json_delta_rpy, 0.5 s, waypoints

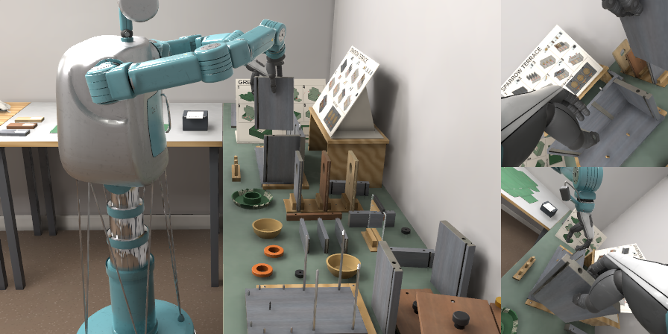R 503 100 383, 5 0 -100, 16 99 1, 13, tips 15 32 124, 22 60 125, 4 60 125. L 459 307 304, 0 1 -100, -100 0 0, 35, tips 15 -22 125, 21 -72 125, 4 -72 125. Base. Camera 517 -1684 788, -5 93 -36, 100 6 2

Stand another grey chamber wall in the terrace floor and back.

{"right": {"position": {"x": 0.9, "y": 4.3, "z": 0.4}, "rotation": {"roll": -0.2, "pitch": 0.1, "yaw": 0.0}, "grip": 0.00, "thumb": {"thumb_x": 0.9, "thumb_y": 16.7, "thumb_z": -5.6}, "index": {"index_x": -1.4, "index_y": -11.5, "index_z": -4.1}, "middle": {"middle_x": 0.2, "middle_y": -7.2, "middle_z": -3.4}}, "left": {"position": {"x": 1.1, "y": 3.7, "z": -1.7}, "rotation": {"roll": -0.1, "pitch": 0.1, "yaw": -0.1}, "thumb": {"thumb_x": 0.1, "thumb_y": -0.1, "thumb_z": 0.0}, "index": {"index_x": 0.0, "index_y": 0.1, "index_z": -0.2}, "middle": {"middle_x": 0.0, "middle_y": -0.1, "middle_z": 0.0}}, "base": {"forward": 37.1, "left": 62.4, "turn_left": 12.6}}
